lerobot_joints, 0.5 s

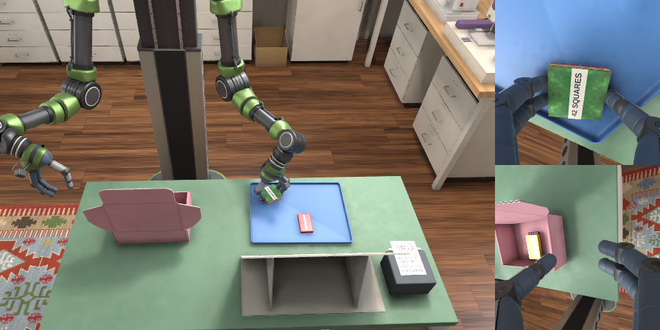R joints 28 14 96 70 -112 88, 543 -255 1057, 24 37 -90, 0 -93 -38, 48, tips 0 -33 145, 12 32 146, -12 32 146. L joints 33 1 93 38 -96 87, 440 406 870, 0 1 -100, 47 -88 -1, 59, tips 0 38 145, 12 -38 146, -12 -38 146. Torso joints 750. Base. Camera 1308 270 1971, -68 4 -74, 4 100 1
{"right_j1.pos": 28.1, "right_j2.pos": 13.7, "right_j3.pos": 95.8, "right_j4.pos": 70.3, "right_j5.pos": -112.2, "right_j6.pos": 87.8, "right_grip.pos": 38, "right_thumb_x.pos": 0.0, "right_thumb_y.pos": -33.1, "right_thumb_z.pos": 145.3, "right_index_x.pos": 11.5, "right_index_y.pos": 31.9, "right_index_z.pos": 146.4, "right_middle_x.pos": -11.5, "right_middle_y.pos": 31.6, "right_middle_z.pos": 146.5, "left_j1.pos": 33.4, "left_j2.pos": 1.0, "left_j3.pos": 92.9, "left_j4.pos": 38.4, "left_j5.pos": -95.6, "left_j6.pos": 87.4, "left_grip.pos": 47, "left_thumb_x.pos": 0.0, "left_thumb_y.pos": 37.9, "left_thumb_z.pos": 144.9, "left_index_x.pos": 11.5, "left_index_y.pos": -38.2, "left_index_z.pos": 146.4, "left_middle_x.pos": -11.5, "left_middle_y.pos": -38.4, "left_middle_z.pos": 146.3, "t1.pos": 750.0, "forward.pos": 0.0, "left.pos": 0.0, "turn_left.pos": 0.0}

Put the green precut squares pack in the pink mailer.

{"right_j1.pos": 28.1, "right_j2.pos": 13.6, "right_j3.pos": 95.8, "right_j4.pos": 70.4, "right_j5.pos": -112.2, "right_j6.pos": 87.8, "right_grip.pos": 38, "right_thumb_x.pos": 0.0, "right_thumb_y.pos": -33.2, "right_thumb_z.pos": 145.3, "right_index_x.pos": 11.5, "right_index_y.pos": 31.4, "right_index_z.pos": 146.4, "right_middle_x.pos": -11.5, "right_middle_y.pos": 31.9, "right_middle_z.pos": 146.5, "left_j1.pos": 32.4, "left_j2.pos": 0.8, "left_j3.pos": 102.4, "left_j4.pos": 39.5, "left_j5.pos": -102.3, "left_j6.pos": 93.8, "left_grip.pos": 35, "left_thumb_x.pos": 0.0, "left_thumb_y.pos": 26.9, "left_thumb_z.pos": 143.5, "left_index_x.pos": 11.5, "left_index_y.pos": -28.2, "left_index_z.pos": 145.3, "left_middle_x.pos": -11.5, "left_middle_y.pos": -28.5, "left_middle_z.pos": 145.3, "t1.pos": 750.1, "forward.pos": 0.0, "left.pos": 0.0, "turn_left.pos": 0.0}
